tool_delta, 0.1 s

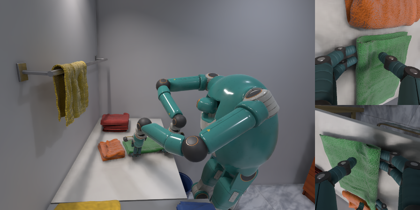R 75 543 942, -27 87 40, 29 47 -83, 41, tips 0 -29 145, 12 29 147, -12 28 146. L -102 542 882, -26 86 44, -26 -50 82, 40, tips 0 29 145, 12 -28 147, -12 -28 147. Base. Camera 1356, 2 29 96, 100 -6 0

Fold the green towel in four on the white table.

R500501497500500500499t500500500i500500500m500500500 L500500497500500500499t500500500i500500500m500500500 B500500500
